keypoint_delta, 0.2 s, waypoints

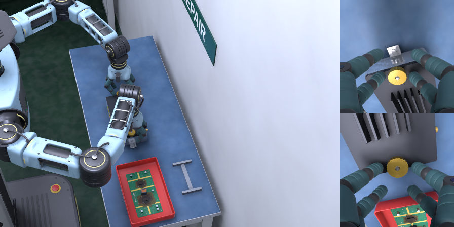R -93 1484 1135, 0 100 0, 100 0 3, 36, tips 18 -26 131, 19 26 131, -19 23 130, -19 -23 131. L -146 1484 1361, 0 100 0, 100 0 -5, 35, tips 19 26 131, 19 -26 131, -19 -25 131, -19 25 131. Base. Camera 2349, 2 77 64, 100 -3 0

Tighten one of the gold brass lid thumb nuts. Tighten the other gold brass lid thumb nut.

R512501505518499468483499532t500500500i500499500m500502501r500498501 L488500497490499535511499465t500500500i500500500m500500500r500500500 B500500500
